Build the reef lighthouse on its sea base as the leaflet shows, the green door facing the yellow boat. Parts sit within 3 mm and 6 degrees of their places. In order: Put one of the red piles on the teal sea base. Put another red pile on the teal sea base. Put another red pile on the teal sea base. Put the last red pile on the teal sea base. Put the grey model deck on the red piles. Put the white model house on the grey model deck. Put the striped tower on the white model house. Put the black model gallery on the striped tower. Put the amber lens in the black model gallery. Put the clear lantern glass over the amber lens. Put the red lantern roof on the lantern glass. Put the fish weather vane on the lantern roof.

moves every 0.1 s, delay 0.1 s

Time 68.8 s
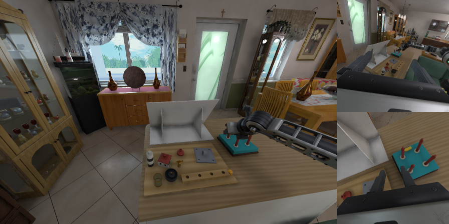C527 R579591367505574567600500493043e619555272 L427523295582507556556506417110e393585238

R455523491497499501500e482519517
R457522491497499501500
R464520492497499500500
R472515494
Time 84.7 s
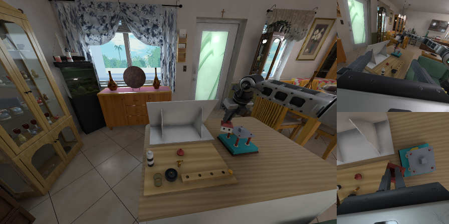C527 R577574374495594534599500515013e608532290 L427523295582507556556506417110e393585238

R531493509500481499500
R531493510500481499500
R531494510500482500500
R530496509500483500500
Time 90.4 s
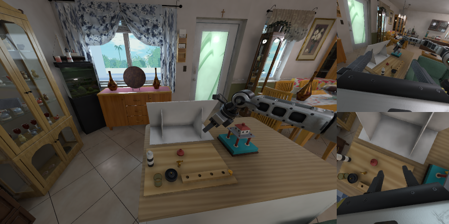C527 R548582365465586537574501568052e611538287 L427523295582507556556506417110e393585238

R449508484504498504500
R449507484504498504500
R449507484503498504500e484503515
R449507485503498504500e482503516
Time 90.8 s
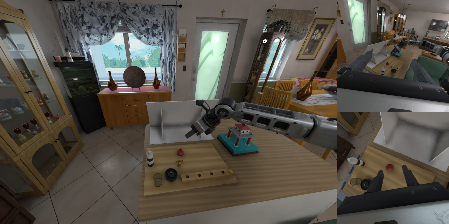C527 R526586358459581541572501570052e607540292 L427523295582507556556506417110e393585238

R449506485504498504500e479505517
R449507484504498504500
R449507484504498504500
R451507485504498503500
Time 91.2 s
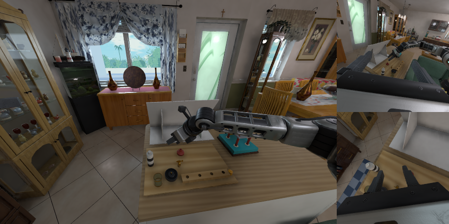C527 R503588352453576544569501572052e597542299 L427523295582507556556506417110e393585238

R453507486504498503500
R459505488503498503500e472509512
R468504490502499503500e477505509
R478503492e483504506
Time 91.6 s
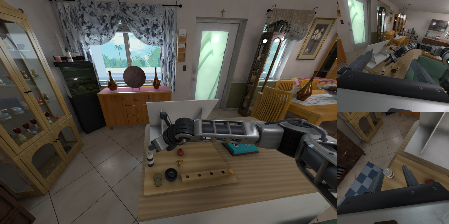C527 R484591346449572547567500574052e584548306 L427523295582507556556505417110e393585238

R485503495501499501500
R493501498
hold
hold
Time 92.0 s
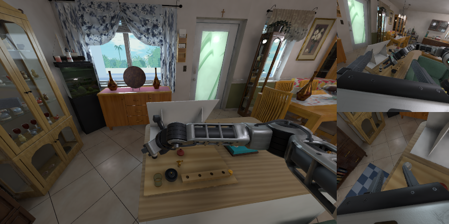C527 R479592344447571547567500574052e579549308 L427523295582507556556505417110e393585238

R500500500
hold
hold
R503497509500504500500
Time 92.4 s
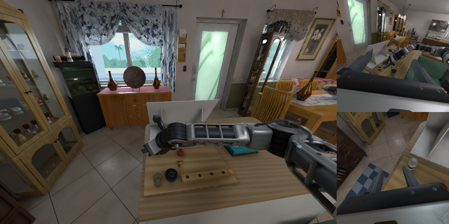C527 R479592344447571547567500574052e579549308 L427523295582507556556506417110e393585238

R506494519500508500500
R508491530500512500500
R510491535500515500500
R510497533500514500500
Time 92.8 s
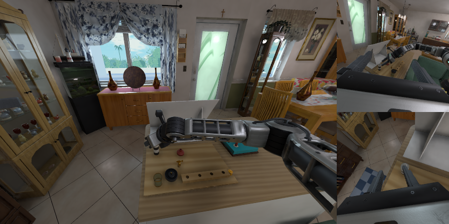C527 R482589354454571554576500565052e578548308 L427523295582507556556506417110e393585238

R508505526501511500500
R505510514501506500500
R502511505
R500507501
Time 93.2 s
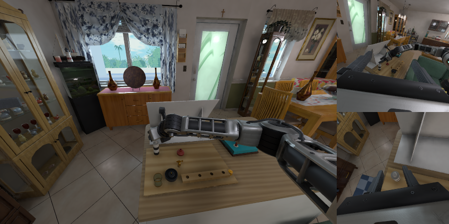C527 R484591363462570560584500554052e575549309 L427523295582507556556505417110e393585238

R500502500500500500500
R500500500
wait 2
R500508500
R499516501
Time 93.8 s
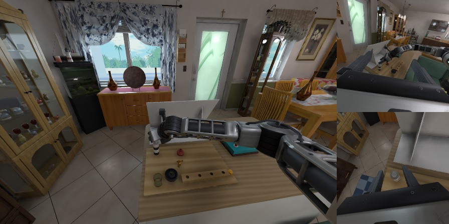C527 R484592363462570560584500554052e574550309 L427523295582507556556506417110e393585238

R499522501e497508499
R499522501e497507499
R499523500
R499522501
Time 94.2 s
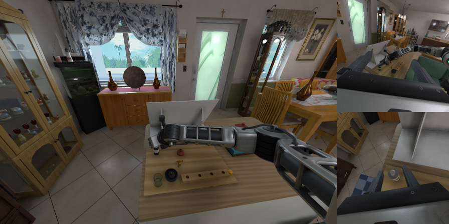C527 R484601364462571560584500554052e573554308 L427523295582507556556505417110e393585238

R500517501
R500512500
hold
R500502500
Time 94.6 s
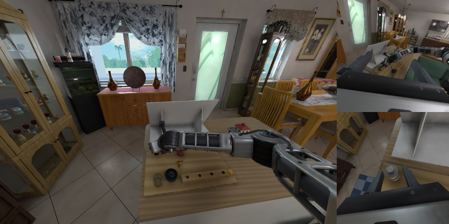C527 R484609364462570560584500554052e572558308 L427523295582507556556506417110e393585238

hold
R500500500499500500468
hold
hold
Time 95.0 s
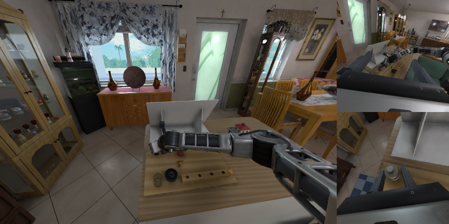C527 R484609364462571559584500554043e572558307 L427523295582507556556506417110e393585238

hold
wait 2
R502491500
R505482501501501500500
R514479503500503500500
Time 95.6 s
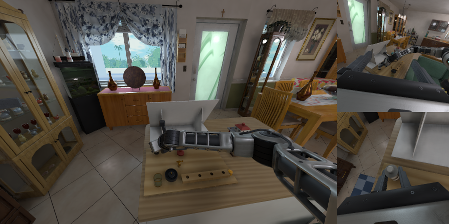C527 R484606364462571560584500554029e572557307 L427523295582507556556505417110e393585238

R525480504500505500500
R537482506500507500500
R545484507500508500500e532487491
R549483507500509500500e533486489
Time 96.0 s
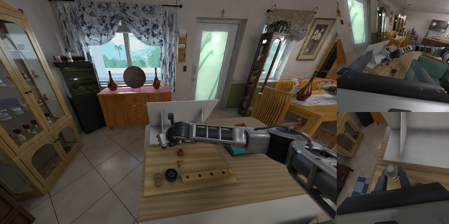C527 R497598366467571563589500546029e580553306 L427523295582507556556506417110e393585238

R550482507500509500500e531488487
R550483508500510500500e530489485
R550483508500510500500
R550483507500509500500
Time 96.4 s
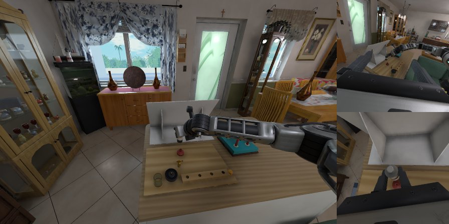C527 R519591369476570567594500533029e594548300 L427523295582507556556506417110e393585238

R551483508500509499500
R550483508500510499500
R550483507500510500500
R550483507500509500500e520490481
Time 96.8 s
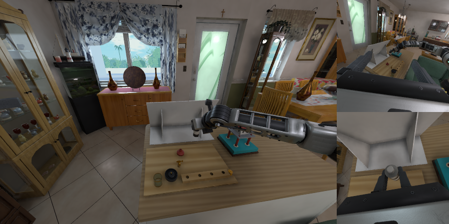C527 R541583372486571569598500520029e606544292 L427523295582507556556506417110e393585238

R551483507500509500500e518488482
R551483507500510500500
R550483507500510500500
R550482507500510500500
